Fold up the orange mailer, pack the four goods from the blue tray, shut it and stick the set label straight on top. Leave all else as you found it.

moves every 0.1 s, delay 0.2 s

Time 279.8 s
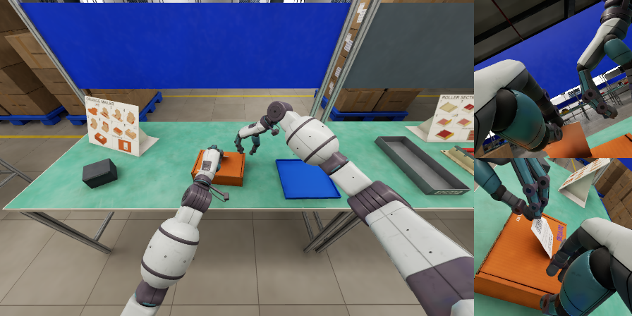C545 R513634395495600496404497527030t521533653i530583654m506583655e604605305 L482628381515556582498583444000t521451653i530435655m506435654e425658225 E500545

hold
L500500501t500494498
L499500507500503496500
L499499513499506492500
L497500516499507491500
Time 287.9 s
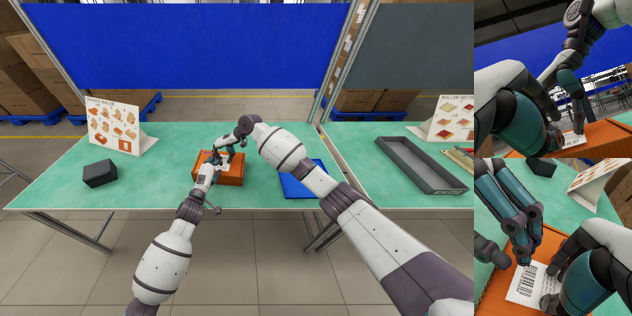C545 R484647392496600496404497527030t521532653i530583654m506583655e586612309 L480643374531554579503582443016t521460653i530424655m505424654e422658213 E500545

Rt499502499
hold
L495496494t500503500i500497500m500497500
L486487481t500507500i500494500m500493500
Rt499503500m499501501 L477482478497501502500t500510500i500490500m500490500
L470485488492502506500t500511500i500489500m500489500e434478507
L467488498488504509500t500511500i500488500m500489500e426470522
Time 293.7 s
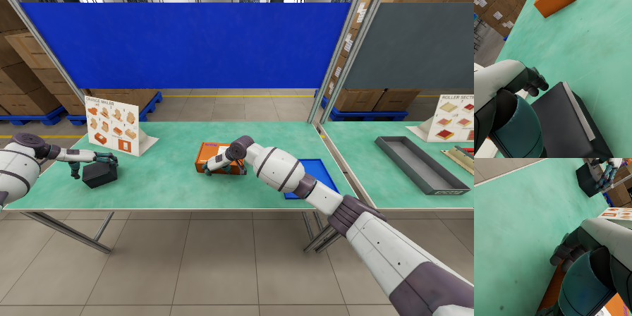C545 R477661387497594534400500492076t522509653i530606655m506606654e589616303 L320655380493599512415500447119t521527644i530356645m506355646e353590267 E500545

R501500538501497500500
R502500538t499500500
R502500538500498500500
R502500538500498500500e475481519
R502500536501498500500
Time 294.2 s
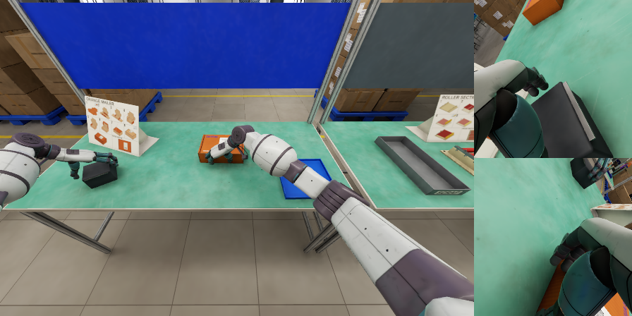C545 R478661408495594533401499488077t522509653i530606655m506606654e577609313 L320655380493599512415500447119t521528644i530356645m506355646e353590267 E500545

R501500523t498501500
R502499505
R514489486
R528481472500502500500
R541483470497511503500t501500500
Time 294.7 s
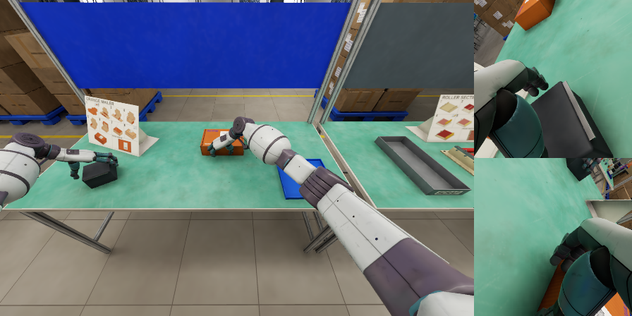C545 R479660418494594533401499485076t521510653i530606655m506607654e574605316 L321656380493599512415500447119t521528644i530356645m506355646e353590267 E500545

R547491475493520506500
R551496480491526508500
R552498482490528509500
R553499482490529509500e549509463
R554499482490529508500
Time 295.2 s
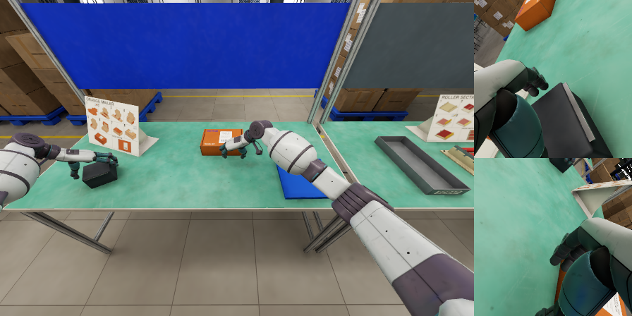C545 R502654405496596526402491517076t521510653i530606655m506607654e602612300 L320655380493599512415500447119t521528644i530356645m506355646e353590267 E500545

R555498483491529508500
R554500482491529508500
R554500482491529508500
R554499483491529508500
R554499483490529508500
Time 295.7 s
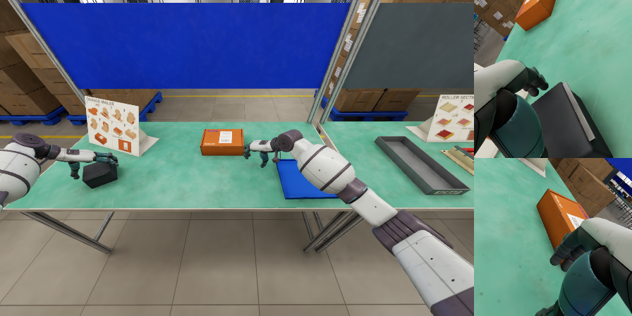C545 R531654395491599512427485567076t521510653i530606655m506607654e624615280 L320656380493599512415500447119t521528644i530356645m506355646e353590267 E500545

R553499483490529508500
R554500482491529508500
R554500482491529508500
R554500482490529508500
R550500484491527507500
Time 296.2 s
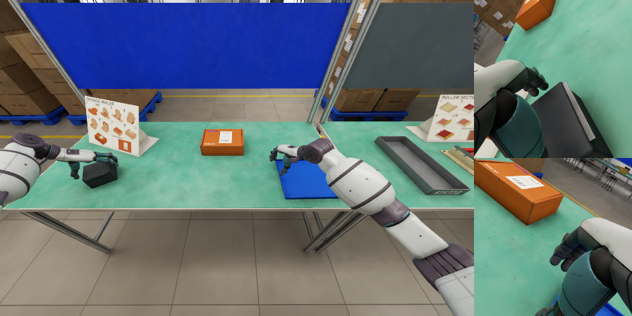C545 R560653386479598503475492597076t521510653i530606655m506607654e638616259 L320656380493599512415500447119t521528644i530356645m506355646e353590267 E500545

R531500490494516504500
R511500497498506501500
hold
hold
R499500500
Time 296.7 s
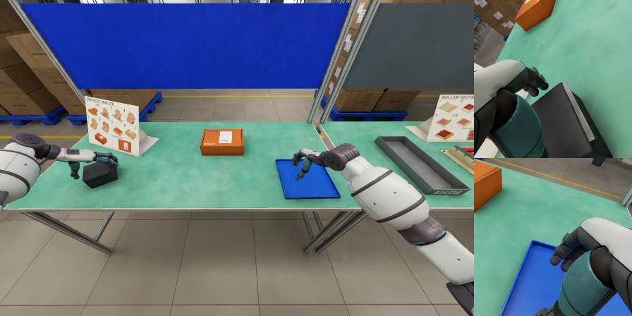C545 R577653380470595501507501600076t521510653i530606655m506607654e643615251 L320655380493599512415500447119t521528644i530356645m506355646e353590267 E500545

hold
L501499500
R500500499 L501499500
L500499500
hold
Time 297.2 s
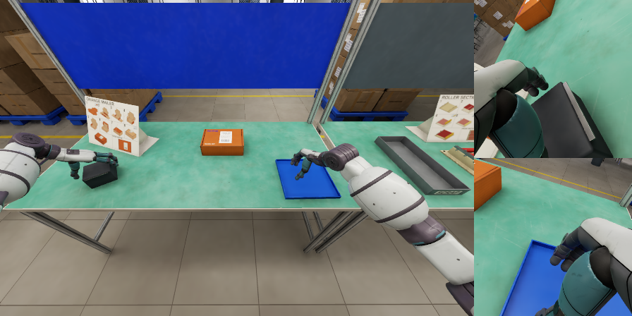C545 R577653380471596501507501600076t521510653i530606655m506607654e643615251 L321655380493599512415500447119t521528644i530356645m506355646e353590267 E500545

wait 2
Lt500496502i500506503m500505503
Lt500493504i500509505m500508505
Lt500490506i500512507m500511506
Lt500491506i500511507m500512506
Lt500493504i500511505m500512504
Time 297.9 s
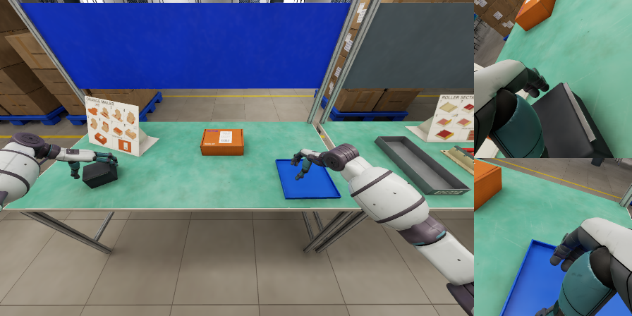C545 R577653380471596501507501600076t521510653i530606655m506607654e643615251 L321655380493599512415500447119t521523646i530362649m506361650e353590267 E500545

Lt500494503i500511503m500512502
Lt500493502i500498499m500511500
Lt500498501m500501500
Lt501488504i500509503m500502501
Lt501478505i499519504m500507501
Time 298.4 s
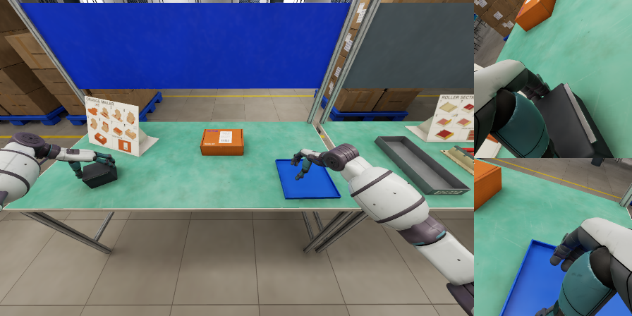C545 R576653380471596501507501600076t521510653i530606655m506607654e643615251 L321655380493599512415500447119t521517651i530371653m506375654e352590267 E500545

Lt501471506i499524505m500512501
Li499521504
L506502498500502499500
L519502496500506499500e497503492
L530502495500510499500t503471507i501518504e497504488
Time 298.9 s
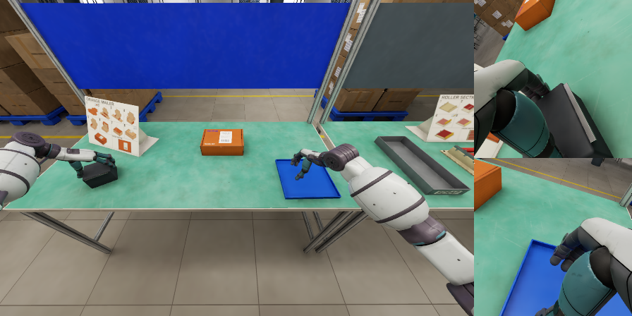C545 R576653380471596501507501600076t521510653i530606655m506607654e643615251 L321655380492599511415499447119t520515650i529373654m506374655e352590267 E500545

L538502494500511499500t504469507i502517503m501507500
L543501495500511500500
L545502497500511500500
L546504498500512499500t506460511i502511502
L548506499500512498500
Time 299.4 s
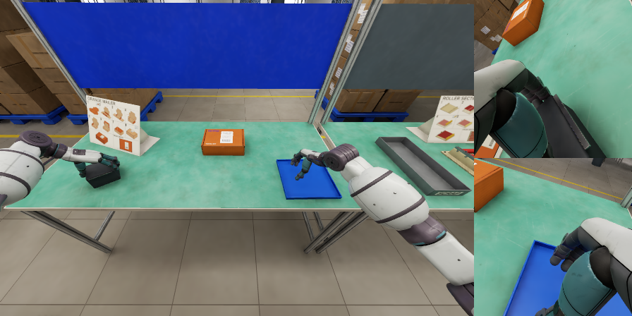C545 R577652380471596501507501600076t521510653i530606655m506607654e644615251 L334654377493599513408499461119t515529645i527384656m506384655e351591262 E500545

R501501502 L544504501500512498500t497461509
L540502501500512498500t494468506
L538503500500512498500t494469504i500502499m500505500
L538502500500512499500i500506498m500505500
L534500501500511499500t492472503m500505500
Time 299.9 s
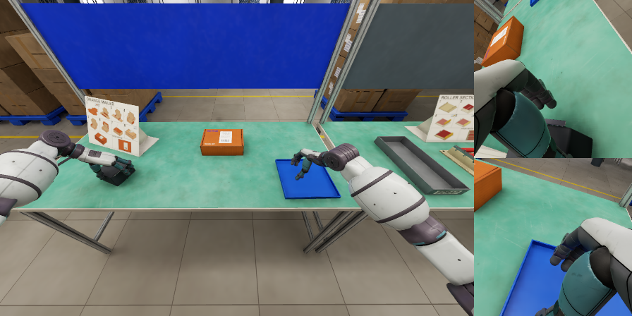C545 R577652380471596501507501600076t521510653i530606655m506607654e643615251 L352655374496599513402499478098t530508654i529394658m506384655e351595258 E500545

L521500503t491476501i500504499m500504500
Lt489507497i501483498m500493500
Lt487511496
L503500503t485514495
L501499503501502499500t483512496
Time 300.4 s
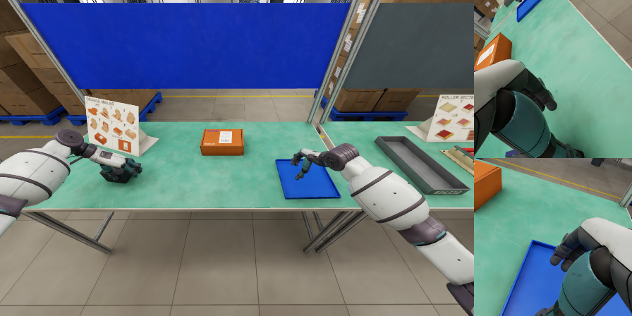C545 R576652380471596501507501600076t521510653i530606655m506607654e643615251 L362655374497599513401499488084t533494655i529392656m506387655e352597259 E500545

Lt482509496i500498500
Lt481506497
L500501501500500500500t480505497
Lt480503498
Lt482502498
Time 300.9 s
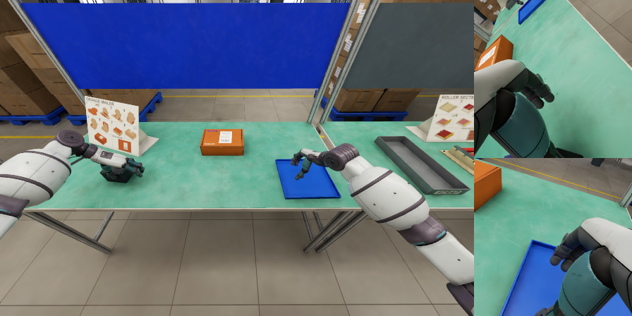C545 R576652380471596501507501600076t521510653i530606655m506607654e643615251 L363655374499599513401501487103t526505652i530382655m506382655e352597259 E500545

Lt484500498
Lt485499498
hold
L499499504t487499498
L497499507501504501500t487499499
L497499509502506501500t488498499
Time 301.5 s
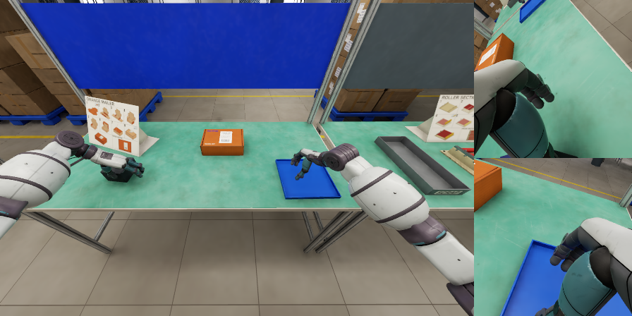C545 R576652380471596501507501600076t521510653i530606655m506607654e643615251 L363656373499599513401501486101t520503652i530382655m506382655e352597258 E500545

L509499506502508501500
L523500502501511501500t485499498
L532500501500513500500
L536499500500513500500t486493499
L538499500501513500500t486492499
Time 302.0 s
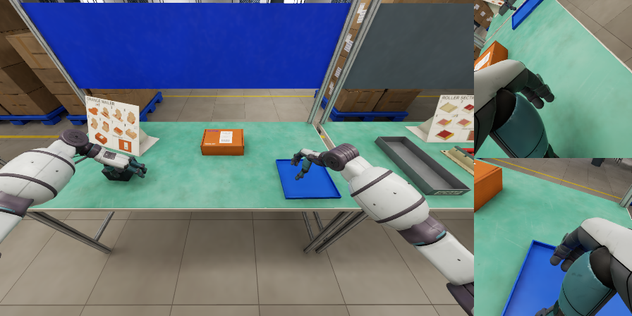C545 R577652380471596501507501600076t521510653i530606655m506607654e644615251 L369656373499599514400500498104t522507652i530382655m506382655e354598261 E500545

L537499500501513500500t486491500
L535500498500513499500t498496501
L530500496500511499500t510502502
L518500497500507500500t512503501
hold
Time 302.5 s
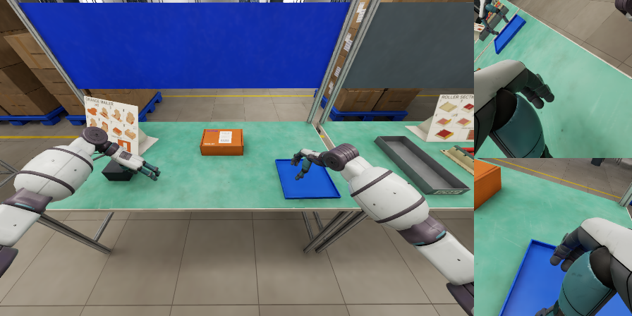C545 R576653380471596501507501600076t521510653i530606655m506607654e643615251 L387655372502599515402500518097t513499653i530382655m506382655e357601263 E500545

R500499500 Lt504501500
L500501500
Lt501501500
hold
L500500500
